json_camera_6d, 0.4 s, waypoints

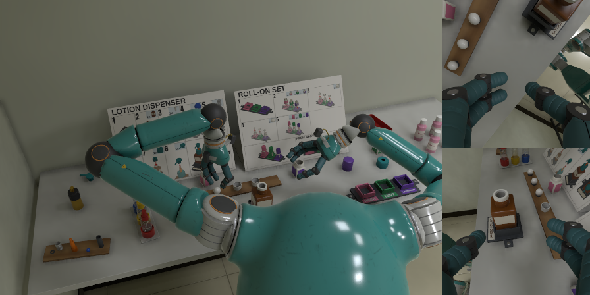R 241 59 1331, -80 53 28, -15 -63 76, 73, tips 0 -46 145, 12 45 147, -12 44 147. L -10 101 1254, 5 78 63, 72 40 -56, 21, tips 0 20 145, 12 -18 147, -12 -18 146. Base. Camera 1058, -3 -78 -63
{"right": {"position": [0.241, 0.059, 1.331], "rotation": [-0.579, -0.570, -0.583, -0.153, -0.626, 0.765], "gripper": 0.073, "thumb": [0.000, -0.046, 0.145], "index": [0.012, 0.045, 0.147], "middle": [-0.012, 0.044, 0.147]}, "left": {"position": [-0.010, 0.101, 1.254], "rotation": [0.690, -0.483, 0.540, 0.722, 0.403, -0.563], "gripper": 0.021, "thumb": [0.000, 0.020, 0.145], "index": [0.012, -0.018, 0.147], "middle": [-0.012, -0.018, 0.146]}, "base": [0.000, 0.000, 0.000]}

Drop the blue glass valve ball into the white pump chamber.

{"right": {"position": [0.241, 0.059, 1.331], "rotation": [-0.580, -0.570, -0.582, -0.153, -0.626, 0.765], "gripper": 0.074, "thumb": [0.000, -0.046, 0.145], "index": [0.012, 0.045, 0.147], "middle": [-0.012, 0.045, 0.147]}, "left": {"position": [-0.153, 0.139, 1.236], "rotation": [0.754, -0.442, 0.486, 0.656, 0.455, -0.603], "gripper": 0.021, "thumb": [0.000, 0.019, 0.145], "index": [0.012, -0.019, 0.147], "middle": [-0.012, -0.019, 0.146]}, "base": [0.000, 0.000, 0.000]}
